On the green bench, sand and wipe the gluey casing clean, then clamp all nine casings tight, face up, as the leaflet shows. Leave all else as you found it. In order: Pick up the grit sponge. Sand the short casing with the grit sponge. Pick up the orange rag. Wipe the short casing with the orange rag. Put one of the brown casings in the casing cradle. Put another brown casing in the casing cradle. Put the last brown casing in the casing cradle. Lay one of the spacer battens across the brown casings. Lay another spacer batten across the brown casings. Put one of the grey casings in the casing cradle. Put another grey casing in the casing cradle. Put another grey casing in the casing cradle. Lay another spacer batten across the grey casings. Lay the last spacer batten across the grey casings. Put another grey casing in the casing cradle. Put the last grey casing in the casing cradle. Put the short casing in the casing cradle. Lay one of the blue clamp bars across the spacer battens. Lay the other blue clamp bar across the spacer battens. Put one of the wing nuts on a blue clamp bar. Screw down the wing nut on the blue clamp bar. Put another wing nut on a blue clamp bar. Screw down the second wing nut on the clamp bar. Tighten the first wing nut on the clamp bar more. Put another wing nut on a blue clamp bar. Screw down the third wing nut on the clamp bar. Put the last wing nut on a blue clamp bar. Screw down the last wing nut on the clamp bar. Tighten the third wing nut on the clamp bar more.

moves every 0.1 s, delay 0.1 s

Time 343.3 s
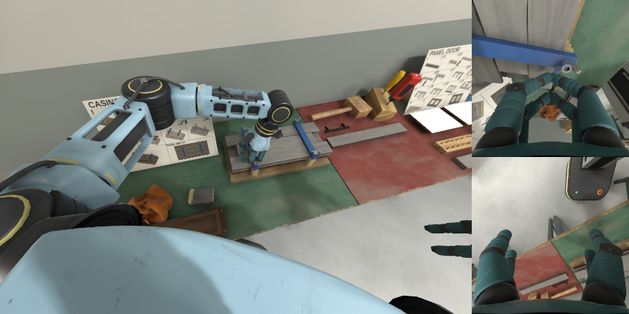C558 R610581251500600500404500527112t519434631i519566631m481566631r481434631e610540176 L511621325469594486539499408000t518506630i519496630m481494630r481506630e454558320 E516558

L523500490501495500500t500486493i500519488m500520488r500480488
L521501480501495500500m500520489
L515500473500495499500i500520489m500520489r500480489
L506500470500495499500i500521488e502500500
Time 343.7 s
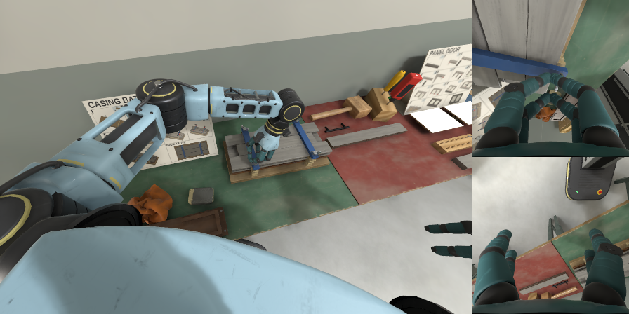C558 R610581251500600500404500527112t519434631i519566631m481566631r481434631e610540175 L518621324469594485544500410000t518505629i519495630m481495630r481505630e461558318 E516558

L497499472500495499500t500489494i500518489m500518490r500483490
L487500478500494500500t500496498i500508496m500508496r500492496
L480500487500494500500t500502500i500500499m500501499r500499499
L475500499499494500500t500502500
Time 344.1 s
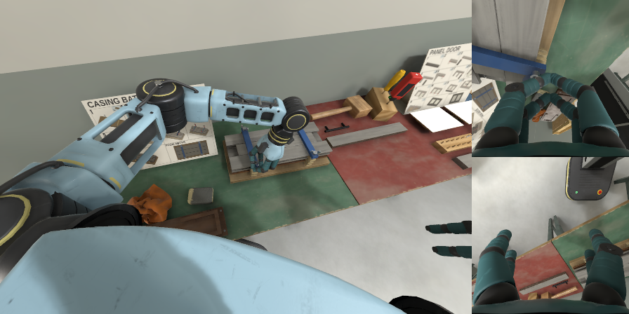C558 R610581251500600500404500527112t519434631i519566631m481566631r481434631e609540176 L519621315471594483550500413000t518505629i519496630m481495630r481506630e459558319 E516558

L475500509499495500500i500500499
L477500519499495500500m500502499r500498499
L483501525500494501500t500499500
L491501528500494501500
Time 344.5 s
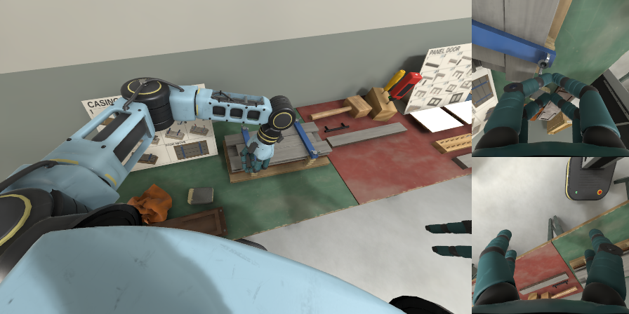C558 R610581251500600500404500527112t519434631i519566631m481566631r481434631e610540176 L512621316472594481555500417000t518509630i519496629m481493630r481507630e451558320 E516558

L502501525500494500500
L512500517500495500500t500498499i500503499m500504498r500496498
L520500508501495500500t501490496i500511495m500512494r500488494
L524500498501495500500t501486493i500519490m500519489r500480489
